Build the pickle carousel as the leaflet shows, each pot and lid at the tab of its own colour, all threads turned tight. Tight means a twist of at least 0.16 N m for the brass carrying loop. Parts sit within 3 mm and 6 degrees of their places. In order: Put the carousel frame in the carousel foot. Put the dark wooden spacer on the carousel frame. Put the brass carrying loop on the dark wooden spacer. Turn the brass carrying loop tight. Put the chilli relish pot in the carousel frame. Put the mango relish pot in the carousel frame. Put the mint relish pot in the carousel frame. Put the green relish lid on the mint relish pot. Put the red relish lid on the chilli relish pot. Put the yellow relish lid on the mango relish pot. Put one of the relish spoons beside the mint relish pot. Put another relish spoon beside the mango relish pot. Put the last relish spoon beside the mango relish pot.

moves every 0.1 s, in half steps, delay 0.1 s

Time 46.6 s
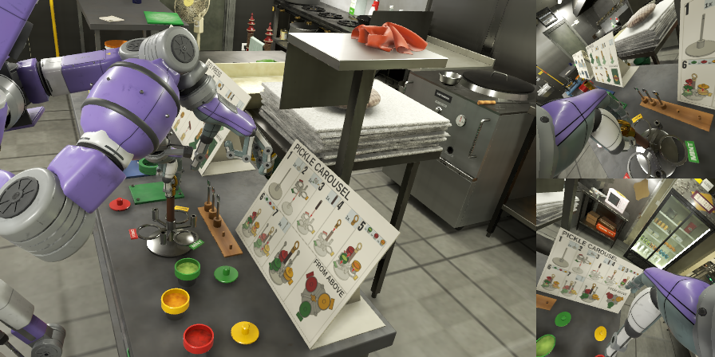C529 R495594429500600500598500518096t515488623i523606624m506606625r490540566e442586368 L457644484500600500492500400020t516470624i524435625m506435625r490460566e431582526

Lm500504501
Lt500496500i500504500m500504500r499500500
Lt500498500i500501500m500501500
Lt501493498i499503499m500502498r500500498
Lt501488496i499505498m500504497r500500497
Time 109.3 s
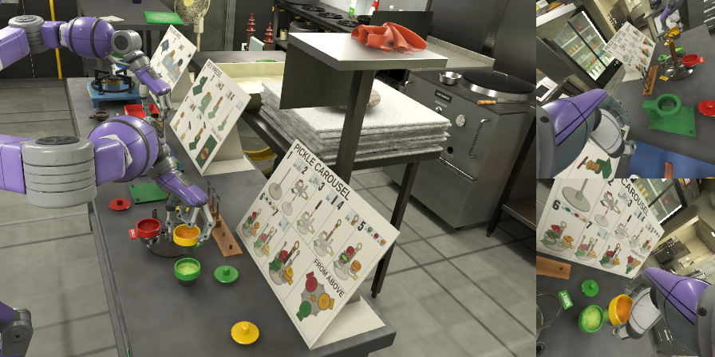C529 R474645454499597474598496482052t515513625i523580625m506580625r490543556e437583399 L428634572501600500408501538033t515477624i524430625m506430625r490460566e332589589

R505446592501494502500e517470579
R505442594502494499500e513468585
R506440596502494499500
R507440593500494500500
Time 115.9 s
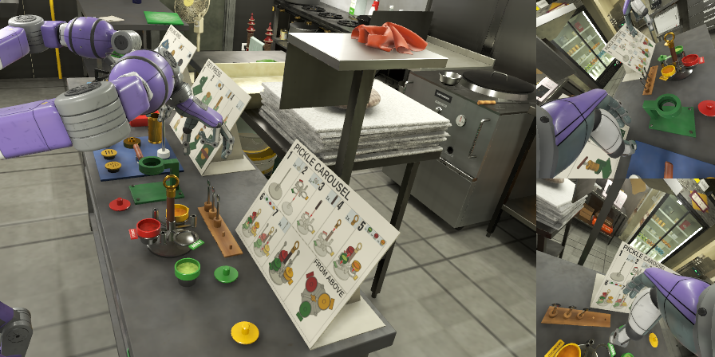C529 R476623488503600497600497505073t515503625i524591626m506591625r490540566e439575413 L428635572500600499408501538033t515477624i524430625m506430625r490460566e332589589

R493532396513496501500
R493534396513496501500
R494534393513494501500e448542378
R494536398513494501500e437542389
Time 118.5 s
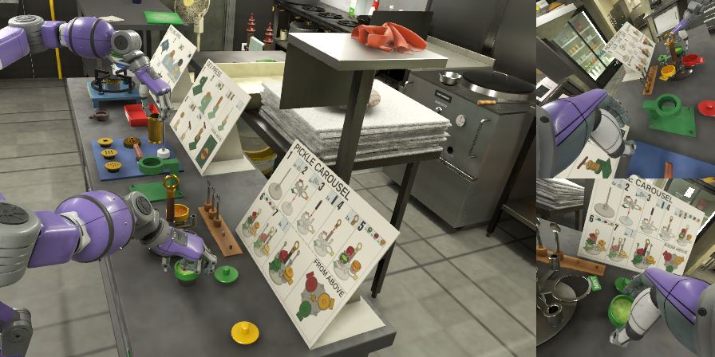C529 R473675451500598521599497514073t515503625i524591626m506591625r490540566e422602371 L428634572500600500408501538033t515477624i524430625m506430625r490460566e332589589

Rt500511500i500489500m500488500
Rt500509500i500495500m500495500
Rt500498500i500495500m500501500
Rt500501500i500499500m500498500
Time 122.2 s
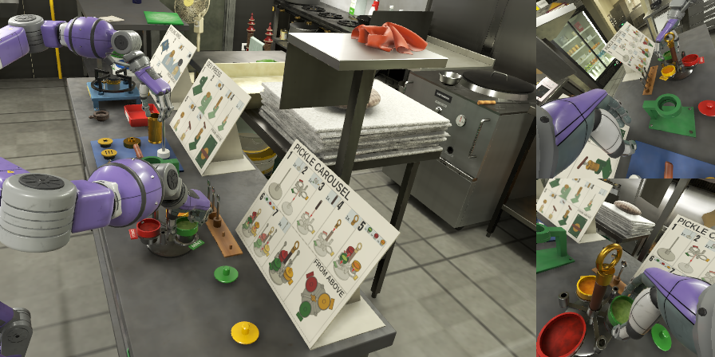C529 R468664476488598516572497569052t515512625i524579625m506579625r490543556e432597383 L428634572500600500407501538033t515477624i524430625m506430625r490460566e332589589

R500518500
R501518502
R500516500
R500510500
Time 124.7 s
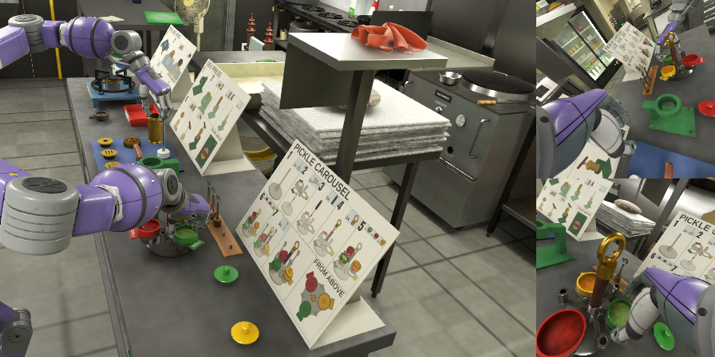C529 R469664475489598517573497568055t515511625i524581626m506580626r490540566e431597383 L428634572500600500408501538033t515477624i524430625m506430625r490460566e332589589

R553500465492528495500t500510500i500495500m500494500
R557504464491530493500t500509500i500494500m500494500e505494507
R558506461488532492500t500501499m500497499
R560504460488534490500t500505498i499493499m500494498r500500498
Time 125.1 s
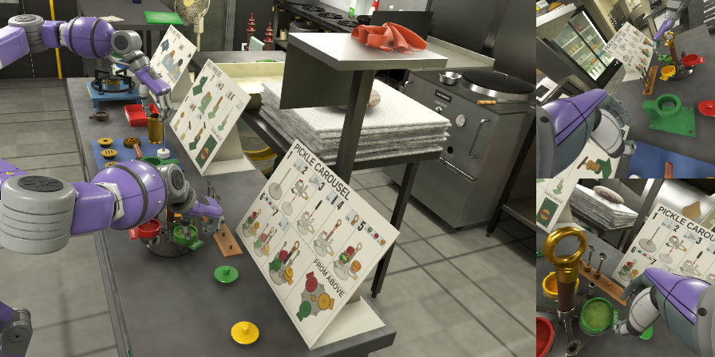C529 R481664468496599512585498552034t515522625i524572626m506571626r490540566e432596384 L428635572500600500407500538033t515477624i524430625m506430625r490460566e332589589

R560504460488534492500t500501500i500499500m500499500r500500501
R555510464489530493500t500505500i500498500m500498500r499500500
R543520473491524493500t500499501i500502500m500502501r500500501
R527528481493516494500t500501500i500501500
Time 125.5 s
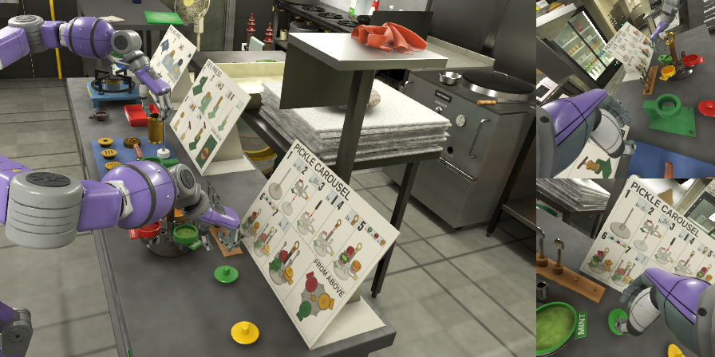C529 R493666460503600504595496531028t515525624i524568625m506568625r490540566e434597387 L428634572500600500407501538033t515477624i524430625m506430625r490460566e332589589

R512520491
hold
hold
hold
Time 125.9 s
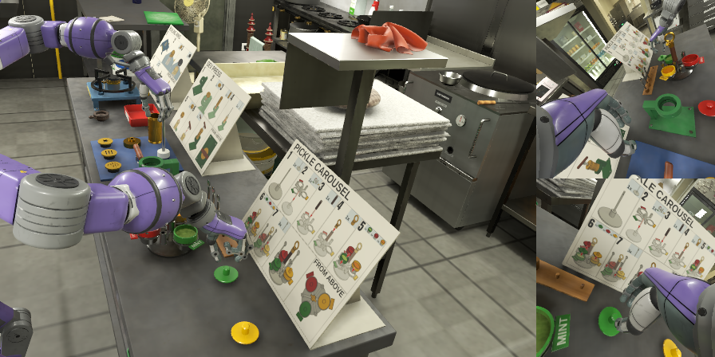C529 R496669458505600502596495527030t515525624i524569625m506569625r490540566e434598388 L428634572500600500407501538033t515477624i524430625m506430625r490460566e332589589

R500520500
R500536500
R500544500
R500540500
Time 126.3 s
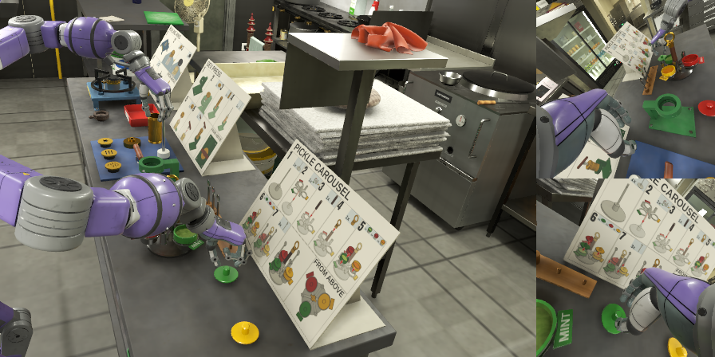C529 R496675458505600501596495527030t515525624i524569625m506569625r490540566e435601389 L428634572500600500407501538033t515477624i524430625m506430625r490460566e332589589

R500526500
hold
hold
hold
Rt500505500i500495500m500495500
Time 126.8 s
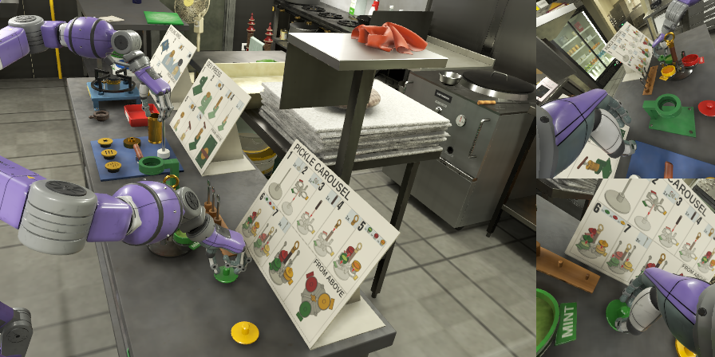C529 R496679458505600502596495527030t515525624i524569625m506569625r490540566e435602390 L428634572500600500408501538033t515477624i524430625m506430625r490460566e332589589

hold
Ri500495500m500495500
Rt500504500i500495500m500495500
Ri500495500m500495500
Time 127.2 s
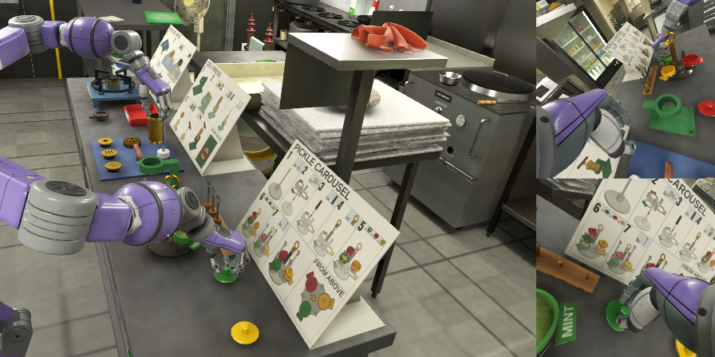C529 R496678458505600502596495527018t515530624i524563626m506563626r490540566e435602390 L428634572500600500407501538033t515477624i524430625m506430625r490460566e332589589

Rt500503500i500495500m500495500
Rt500504500i500494500m500495500
Rt500504500i500496500
Rt500501499i500499499m500499499
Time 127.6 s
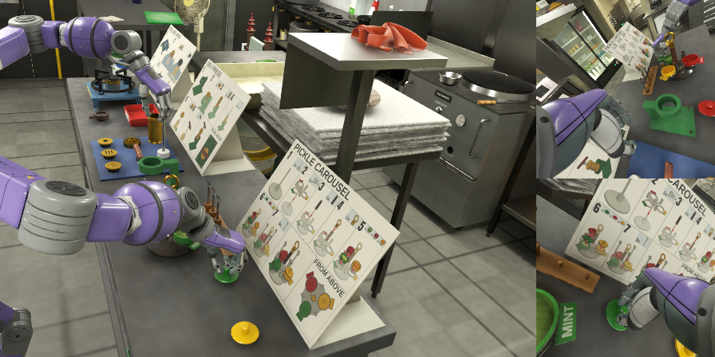C529 R496678458505600502596495527010t515533625i524558626m506558626r490540566e435602390 L428634572500600500407501538033t515477624i524430625m506430625r490460566e332589589

Rt500505498i499497498m500498498r500500499
Rt500507498m500497498r500500497
hold
Rr500500497
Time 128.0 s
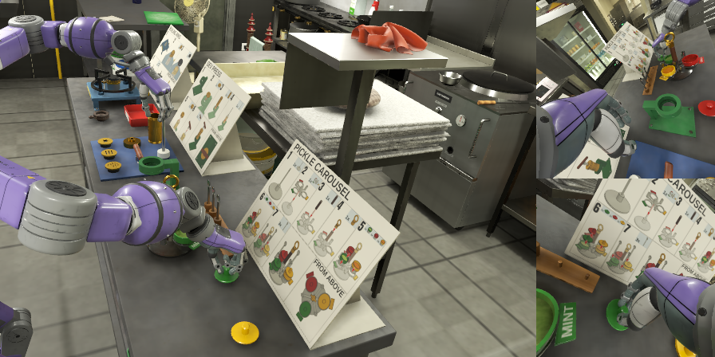C529 R496679458505600502596495527009t515534624i524558625m506557625r490540563e435602390 L428634572500600500407501538033t515477624i524430625m506430625r490460566e332589589

Rr500500497
Rt501506498
Rr500500497
hold
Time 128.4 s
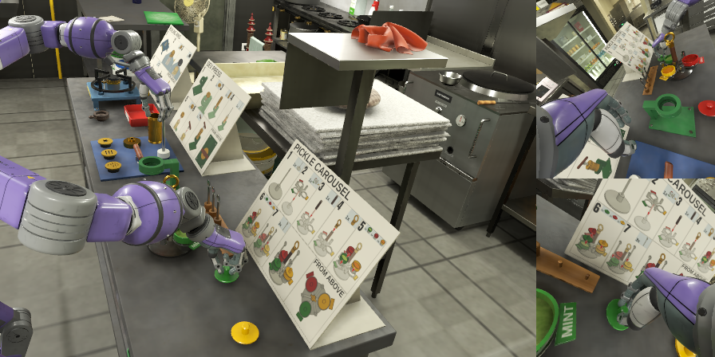C529 R496679458505600502596495527009t515534624i524558625m506557625r490540560e435602390 L428634572500600500407501538033t515477624i524430625m506430625r490460566e332589589

R500488500
R500468500r500501499
R498442501500502500500e494470489
R495418504500504500500e494462489
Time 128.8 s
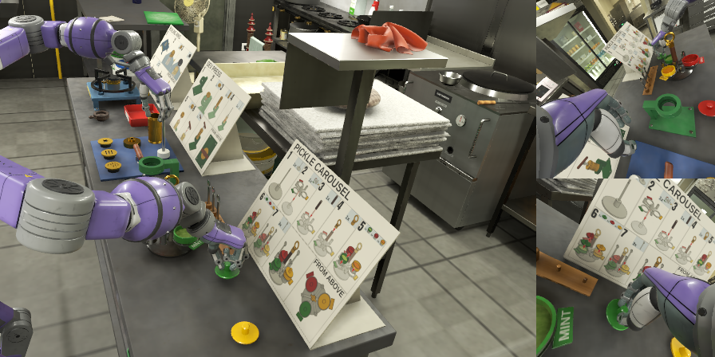C529 R496672458505600502596495526009t515534624i524558625m506557625r490541558e434599388 L428634572500600500407501538033t515477624i524430625m506430625r490460566e332589589

R485412512500506500500r500501499e495464491
R463430522501506502500
R443452536501506502500
R425472550498508501500
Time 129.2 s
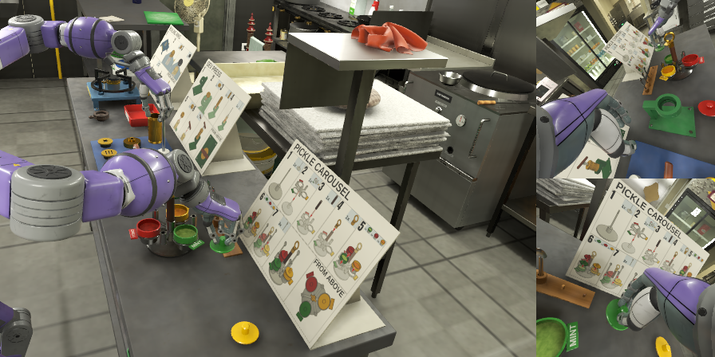C529 R488657462505600502597495522009t515534624i524558625m506557625r490542557e434593387 L428634572500600500408500538033t515477624i524430625m506430625r490460566e332589589

R415484558498508501500
R412490561500508500500
R426502549500508500500e520494542
R454522530e515500535
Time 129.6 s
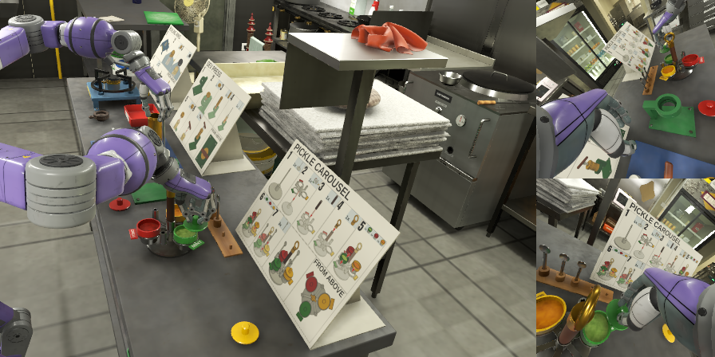C529 R471655474506600501599494516009t515534624i524558625m506557625r490542557e437592395 L428635572500600500407500538033t515477624i524430625m506430625r490460566e332589589

R478528515
R493516505
hold
hold
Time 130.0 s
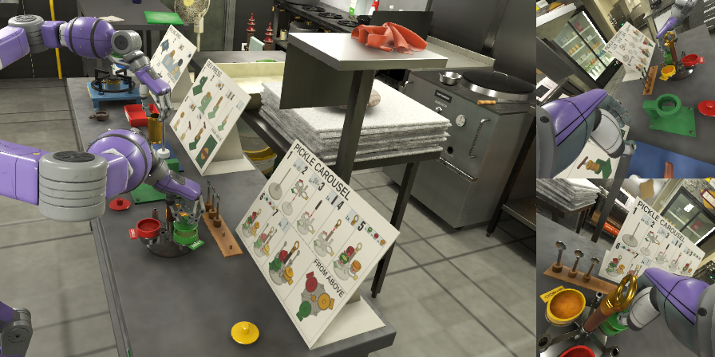C529 R468658476505600501599494515009t515534624i524558625m506557625r490542557e439593398 L428634572500600500407501538033t515477624i524430625m506430625r490460566e332589589

R501508502
R503516501
R502516499
R500514500
R500514500
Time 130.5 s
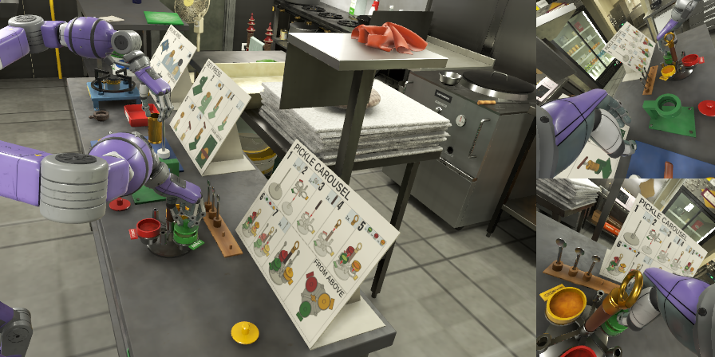C529 R468661476505600501599495515009t515534624i524558625m506557625r490542557e439594398 L428635572500600500407501538033t515477624i524430625m506430625r490460566e332589589

R500512500
hold
R500502500
hold
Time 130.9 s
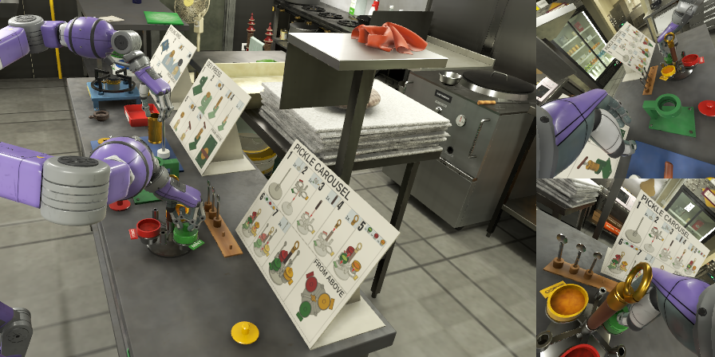C529 R468663476505600501599494515010t515533624i524558625m506558625r490542557e439595398 L428634572500600500407501538033t515477624i524430625m506430625r490460566e332589589

hold
Rt500503500i500498500m500499500
Rt500499500i500499500m500499500
Ri500501500m500501500
Rt500498500i500502500m500502500
Rt500498500i500503500m500503500
Rt500497500i500503500m500503500
Rt500495500i500507500m500507500r500499503
Rm500507500r500499505
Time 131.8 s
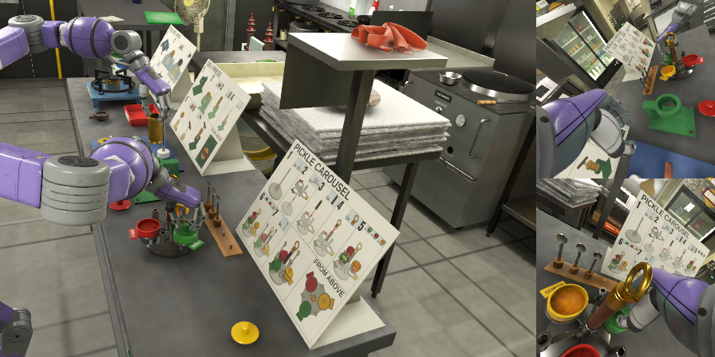C529 R468663476505600501599494515019t515529624i524563625m506562625r490542558e439595398 L428634572500600500407501538033t515477624i524430625m506430625r490460566e332589589

Rr500499506
Rr500499505
hold
Rr500500502
